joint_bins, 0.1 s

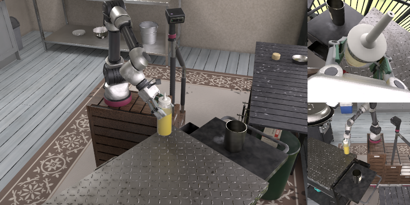R joints -41 8 109 50 36 105, 644 342 1117, 12 70 -70, 99 -16 2, 69. Camera 1775 657 1948, -79 -26 -56, -30 95 -2

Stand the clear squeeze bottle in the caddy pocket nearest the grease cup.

133 118 139 131 133 119 150
